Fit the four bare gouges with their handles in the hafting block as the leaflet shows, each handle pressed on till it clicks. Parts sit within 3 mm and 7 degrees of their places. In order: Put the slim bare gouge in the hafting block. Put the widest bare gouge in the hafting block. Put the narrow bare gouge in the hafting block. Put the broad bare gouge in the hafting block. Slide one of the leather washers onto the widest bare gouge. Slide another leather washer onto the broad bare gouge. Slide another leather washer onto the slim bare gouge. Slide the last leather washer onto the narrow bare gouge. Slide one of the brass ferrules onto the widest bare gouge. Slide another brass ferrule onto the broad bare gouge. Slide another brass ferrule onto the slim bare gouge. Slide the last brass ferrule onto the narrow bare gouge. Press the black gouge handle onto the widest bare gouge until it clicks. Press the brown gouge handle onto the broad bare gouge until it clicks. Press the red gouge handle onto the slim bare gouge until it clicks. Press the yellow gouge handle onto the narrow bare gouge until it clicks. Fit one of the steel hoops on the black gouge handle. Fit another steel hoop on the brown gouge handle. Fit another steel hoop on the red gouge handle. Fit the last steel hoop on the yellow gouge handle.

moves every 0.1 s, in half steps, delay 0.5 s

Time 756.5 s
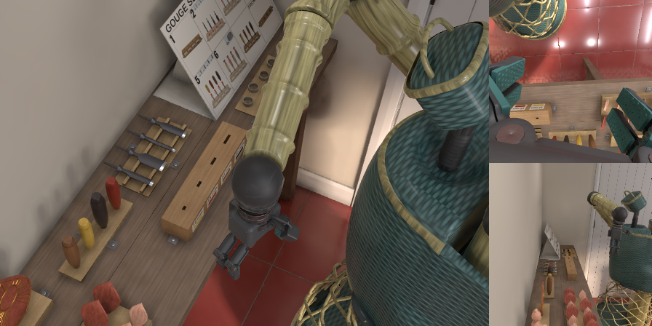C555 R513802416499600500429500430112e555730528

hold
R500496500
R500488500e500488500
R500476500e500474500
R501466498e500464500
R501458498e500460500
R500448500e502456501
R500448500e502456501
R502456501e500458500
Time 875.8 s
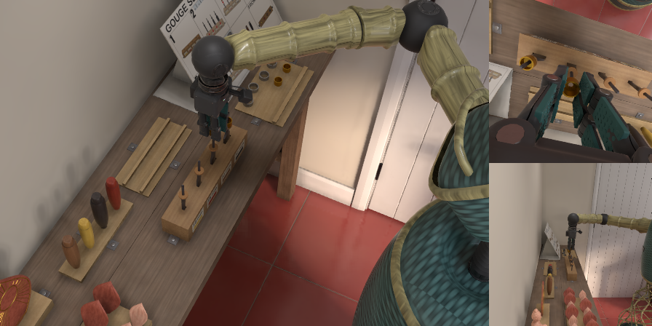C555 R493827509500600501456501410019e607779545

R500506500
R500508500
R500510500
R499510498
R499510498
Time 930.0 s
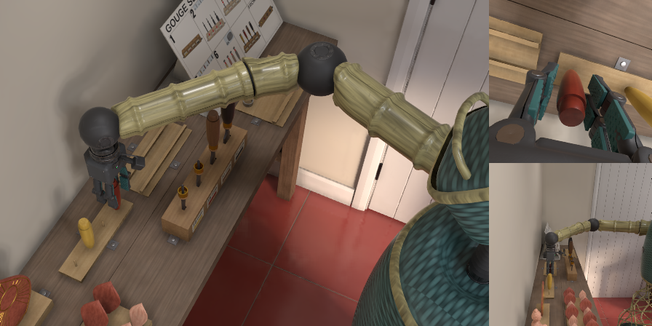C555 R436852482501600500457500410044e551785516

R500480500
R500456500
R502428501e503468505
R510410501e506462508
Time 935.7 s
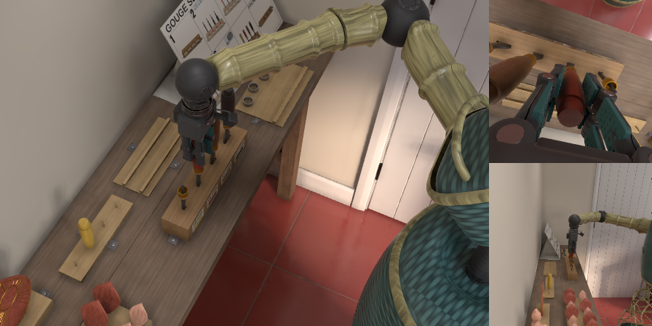C555 R485825492499600500457500410027e595772542

R498448499
R493424496
R473420485e469462485
R444438469501500498500e437472473
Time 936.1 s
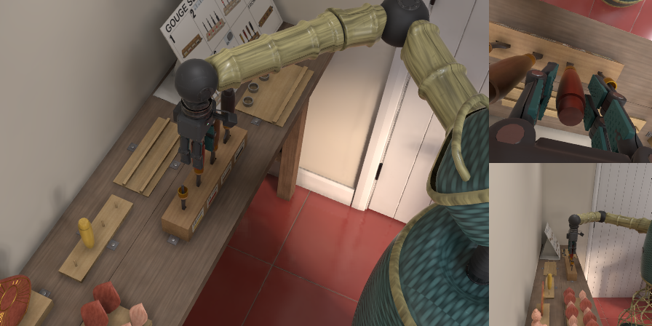C555 R485825492499600500457500410044e595772541

R421474456e415486463
R410506449
R413528446
R417542447
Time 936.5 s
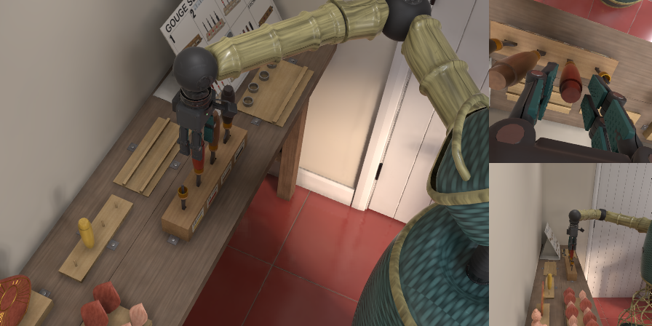C555 R484815491499600500457500410044e594766541

R416550449
R416554451e421528448
R418552449e422530444
R420552450501502502500e428530444
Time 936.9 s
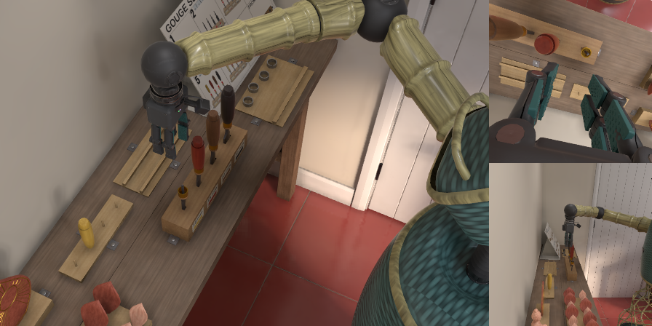C555 R469808483501600500457500410044e577762534

R420552450e426526437
R420552450e429526433
R429546456e438524438
R443536466
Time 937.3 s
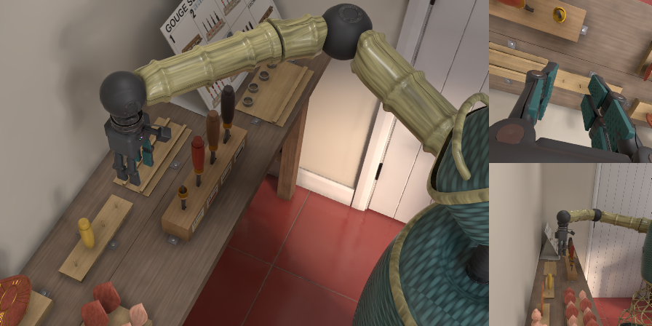C555 R451817472501600500457500410044e559766523

R463526476
R484512490
R496504499500500500500
hold
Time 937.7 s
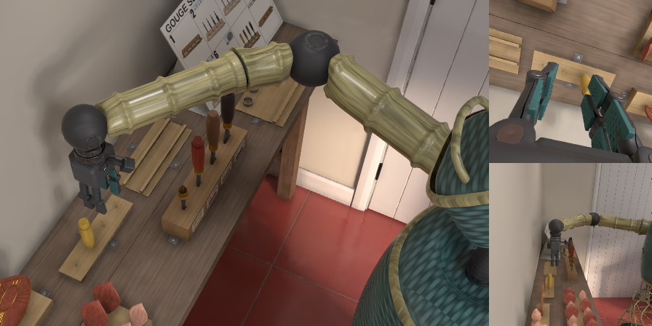C555 R433829461501600500456501410044e543772509

hold
R499518496501500502500
R500536494
R500548494
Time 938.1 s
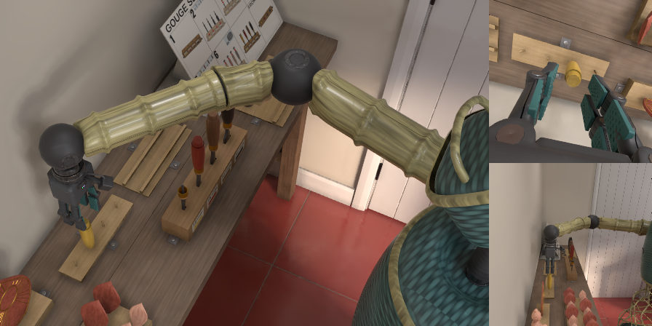C555 R424834456501600501456501410044e536775501

R501554496
R501554498
R500550500
R500542500
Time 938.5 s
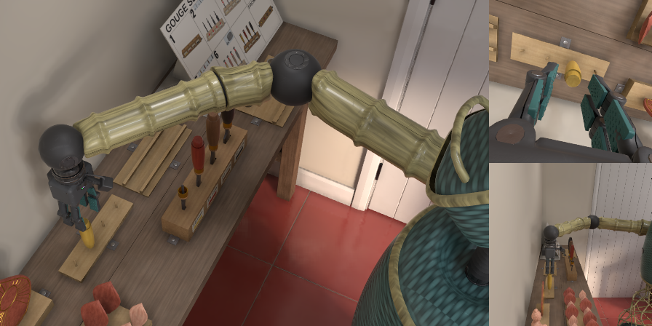C555 R424836456501600501456501410044e535775501

R500530500
R500514500
hold
hold
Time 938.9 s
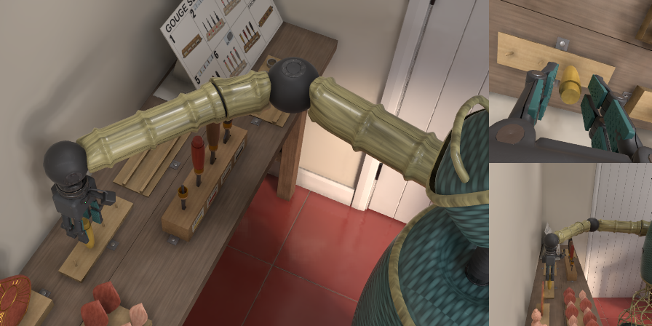C555 R424847455500600501456501410044e535781500

R500500500500500500460
R500500500500500500460
R500500500500500500461
hold
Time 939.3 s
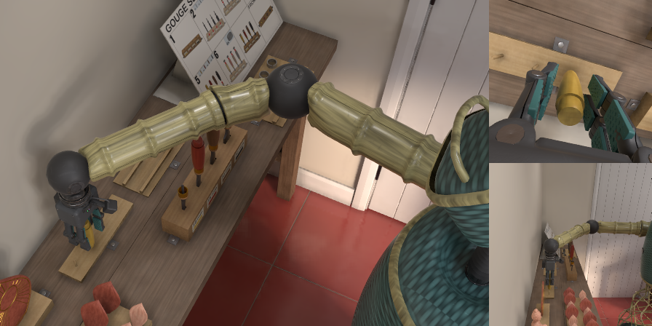C555 R424854455500600501457501410044e535784500

R500496500
R500480500
R500460500
R502434501
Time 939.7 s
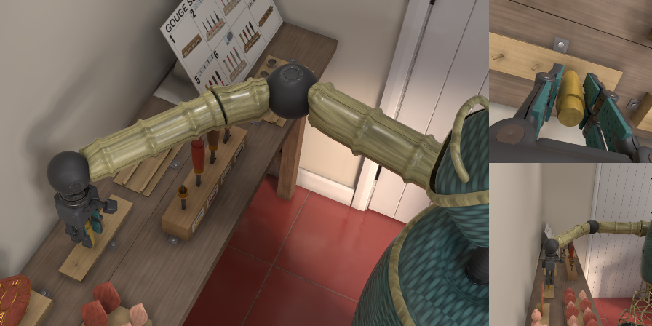C555 R424854455500600501456501410025e535784500

R508416502
R530416510
R556428521
R575440530
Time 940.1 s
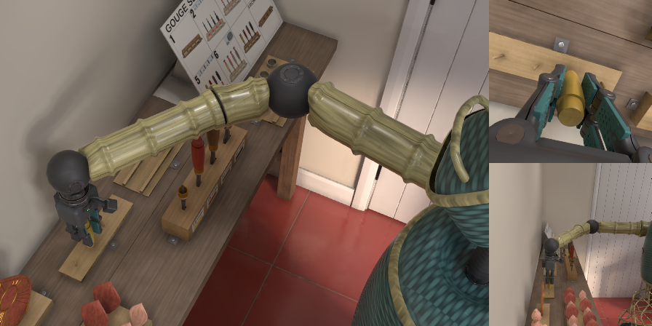C555 R424852455500600501456501410024e535784500

R584448535
R584450535e568478564
R584452533
R586454533
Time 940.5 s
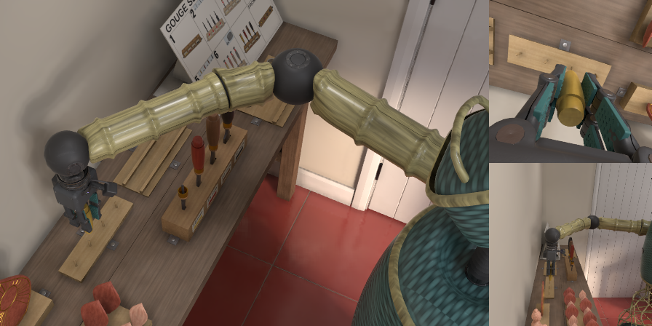C555 R427836456500600501457501410024e537774503

R588458534
R588458534
R587466531e575488545
R576486526e566504538
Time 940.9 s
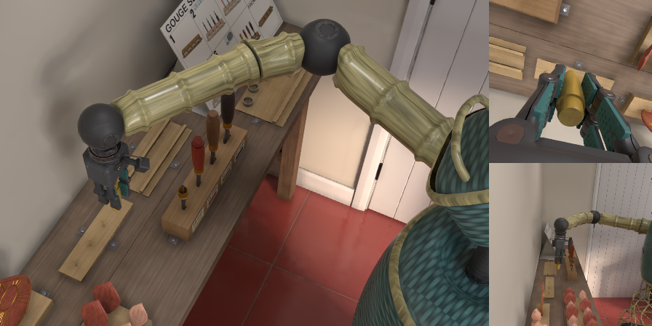C555 R444824463499600501457501410024e552767517

R559506520e551508528
R534518511
R515522504
R506516502
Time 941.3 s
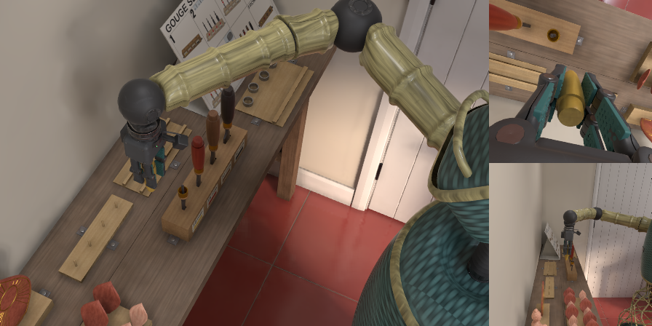C555 R463814470499600501456501410024e568762529

hold
hold
hold
hold
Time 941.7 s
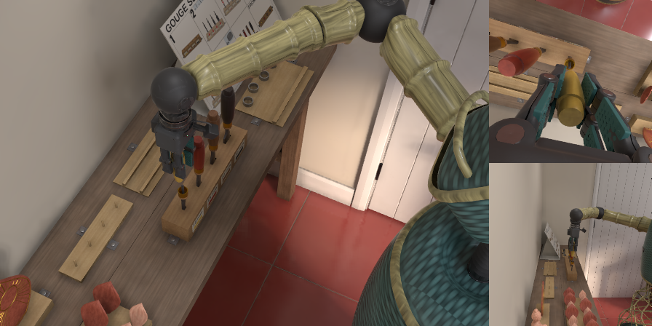C555 R476813474500600501457501410024e580763535

R501502498
R501504498
R501506498
R499508498
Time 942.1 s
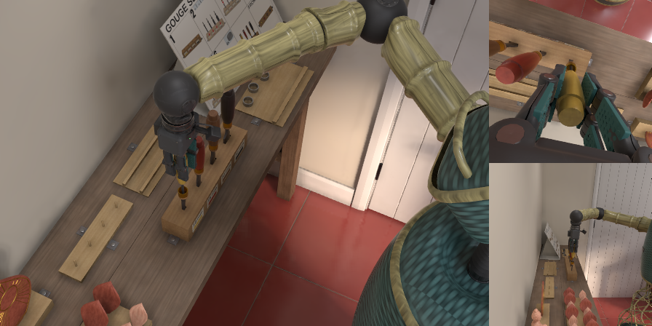C555 R477816475500600501456501410024e580764535

R498510499
R500510500
R500510500
R500510500
R500510500
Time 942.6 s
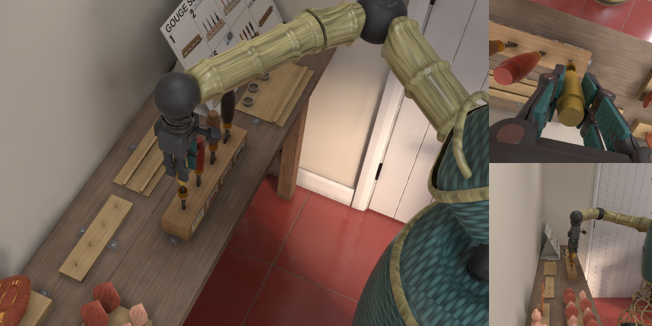C555 R477816474500600501456501410024e580764535

R501510498
R501510498
R500510500
R500510500
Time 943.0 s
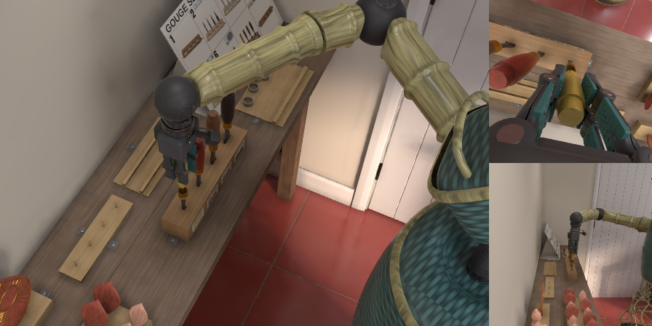C555 R477819474500600501456501410024e580765535

R501510498
R501510498
R500510500
R500510500
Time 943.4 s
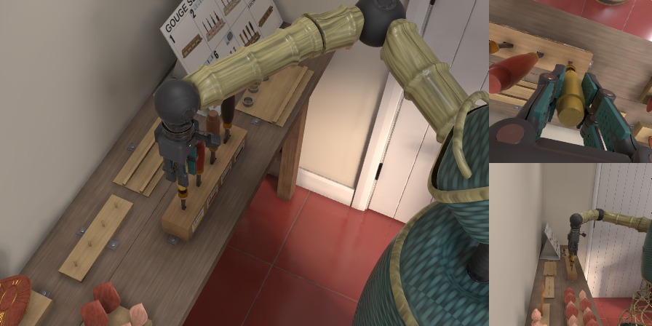C555 R477821474500600501456501410024e580766535

R500510500
R501510498
R501510498
R500510500
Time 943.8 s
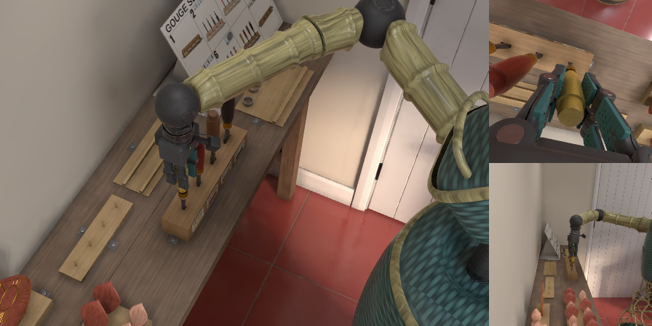C555 R477824474500600501456501410024e580767535

R500510500
R500510500
R500514500
R498500499
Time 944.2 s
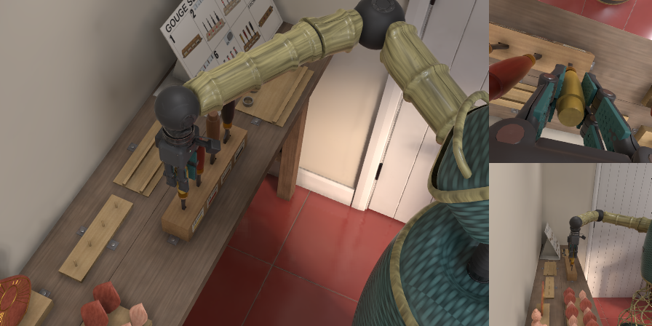C555 R477826474500600501456501410024e580768536

hold
hold
hold
hold
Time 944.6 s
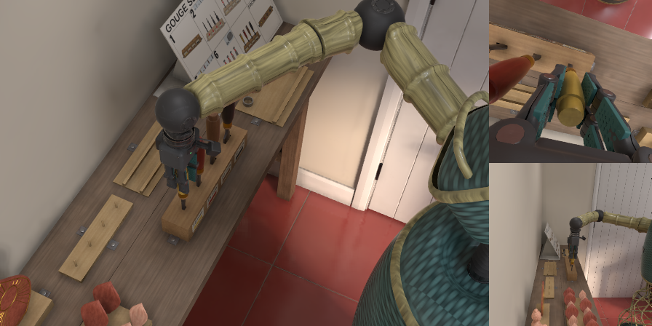C555 R477827474500600501456501410024e580769536

hold
R500500500499500502519
hold
hold
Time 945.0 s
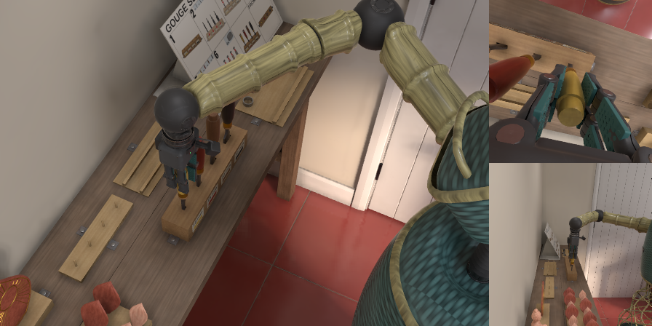C555 R477827474500600501456501410024e580769535

R501500498
hold
R500486500
R500466500
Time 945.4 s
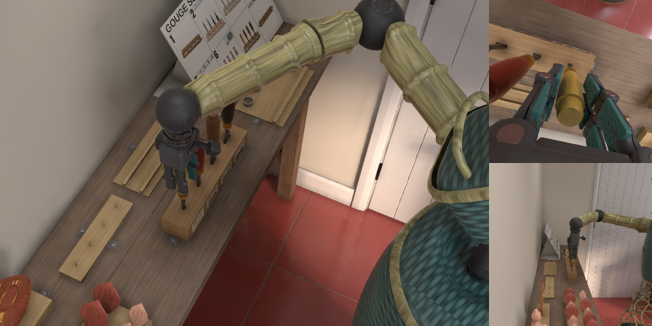C555 R477827475500600501456501410041e580769536

R501438502
R504418507501500498490
R512418532e521462506
R523432562e547478519
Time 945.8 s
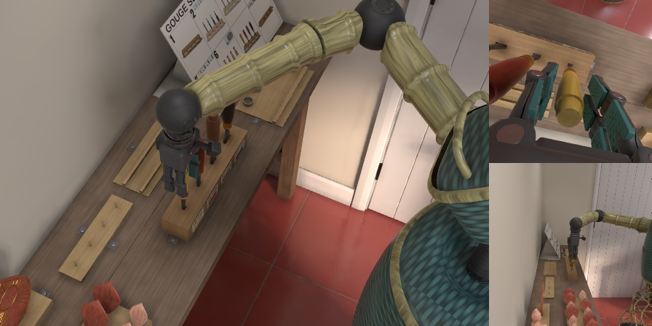C555 R477827474500600501456501410044e580769536

R533448585
R538458591
R537466593500500500500
R537472595
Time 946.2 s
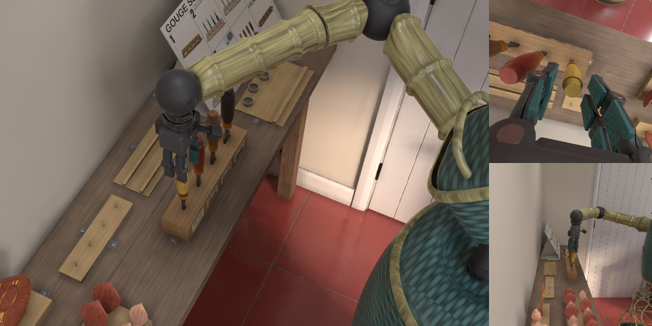C555 R478813476500600501457501410037e581762536

R539480595e563506519
R540488598
R538496599
R538498599
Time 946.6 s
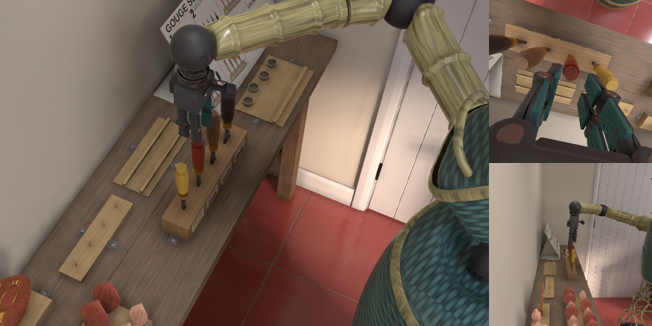C555 R485802494500600500456500410034e594757540

R539510595
R537526593500500500500e553520510
R533548585e543534509
R530564574
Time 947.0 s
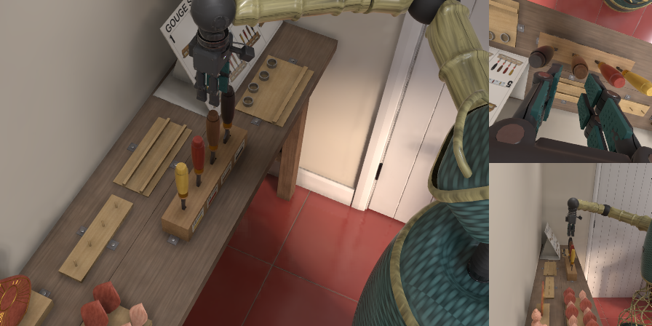C555 R494798516500600500456500410034e608757544

R525580561
R520588549
R517594544
R517594544
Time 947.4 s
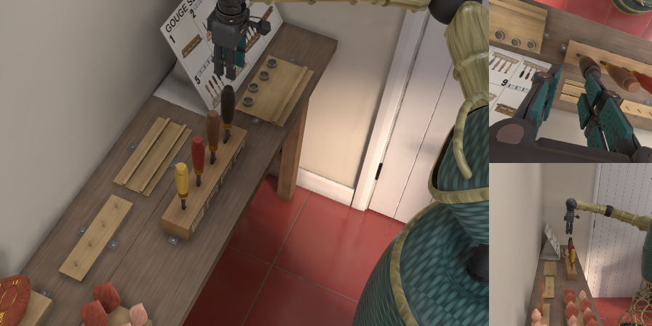C555 R503802537500600499457499410034e621759546

R517594544e518546503
R518594542
R518594542
R516590541
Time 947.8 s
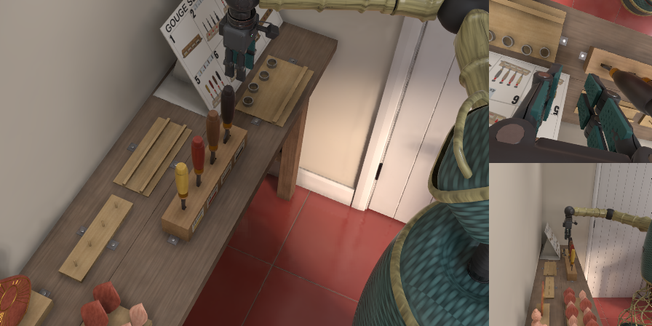C555 R509820550500600500457500410034e628767548

R515578535e511534499
R512560526e509532498
R507536514
R501512504
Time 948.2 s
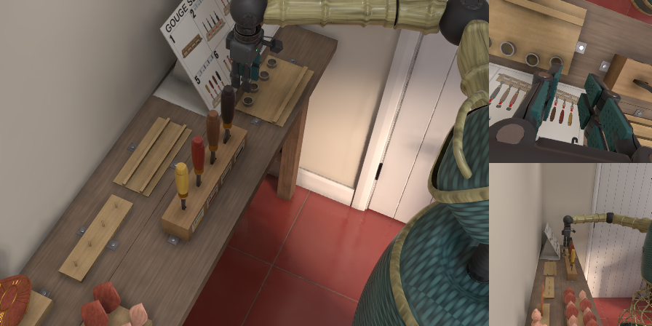C555 R513841560500600500457500410034e632777548

hold
hold
R500498500
hold
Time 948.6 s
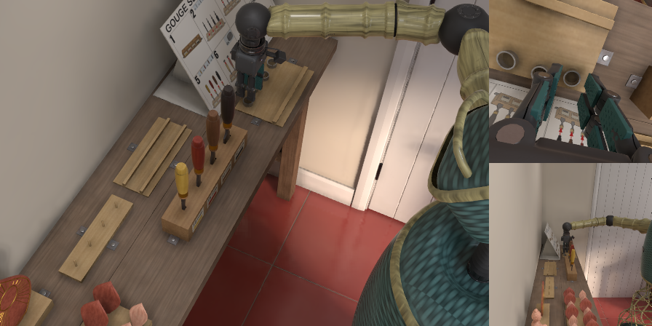C555 R516856567500600500457500410034e634784548

R499506498
R496518493501500498500
R494528492
R495530495
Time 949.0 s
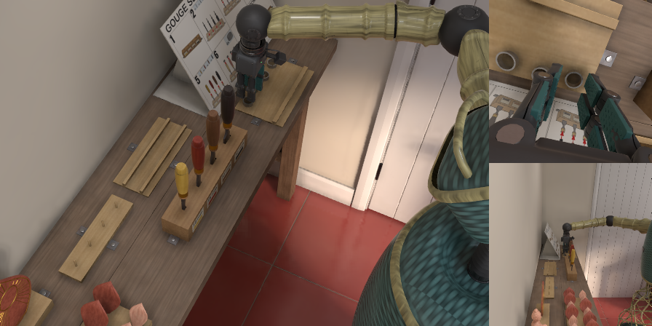C555 R516858568500600500457500410034e634785548

R499526498
R501522498
R499514498
hold
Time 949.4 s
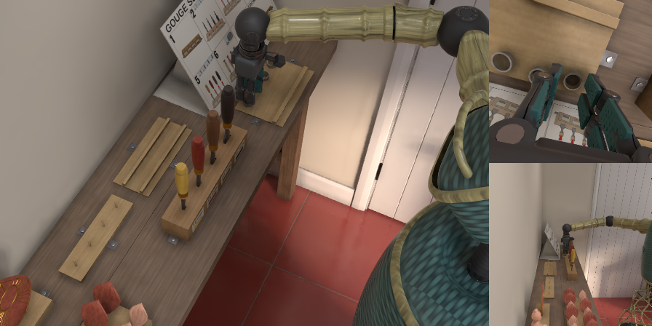C555 R516861567501600500457500410034e633785548

hold
R500498500500500500466
hold
hold
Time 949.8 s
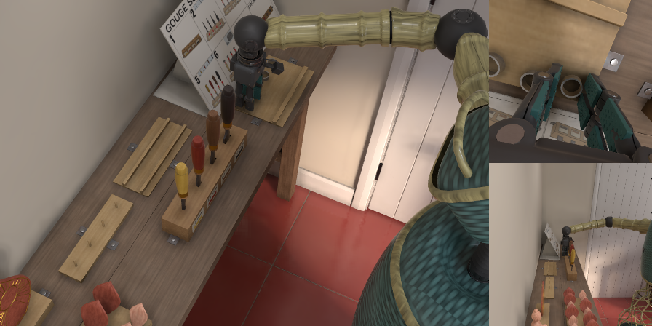C555 R515866567501600500457500410034e632788548

R501500498
R501494498
R499474498
R498448493
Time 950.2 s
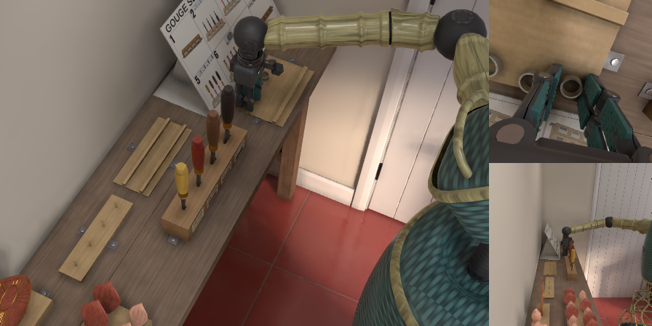C555 R515866567501600500457500410027e632788548

R495424480e501474502
R490408468e499470502
R486402459e498464501
R485400457
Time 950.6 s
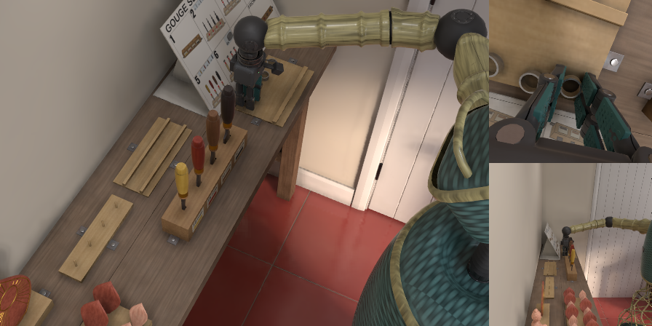C555 R515865567501600500457500410025e632788548

R485402455
R485400455
R485400455e486458498
R485400455e482460497
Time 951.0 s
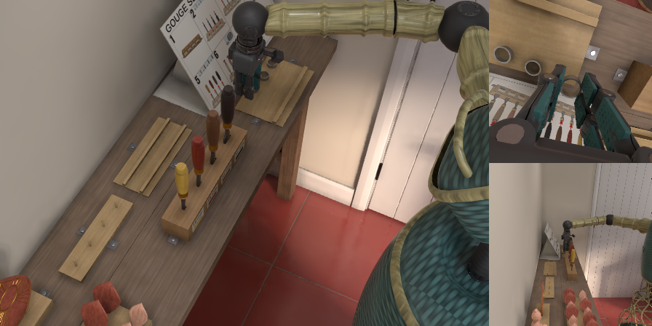C555 R514848562500600500456501410025e633782548

R484402452e478460496
R481406445e474460495
R478420434
R476440427
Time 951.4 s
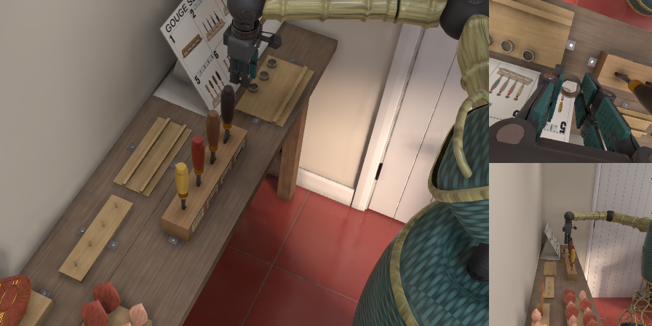C555 R510826552500600501457501410025e631772548

R477472430
R482502442
R489518464
R494522482
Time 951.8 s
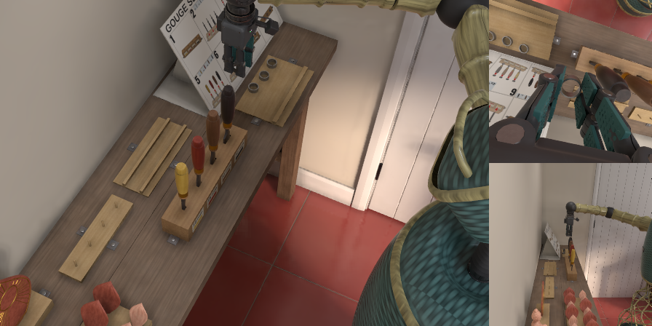C555 R507806541500600500456500410025e626763547

hold
hold
hold
hold
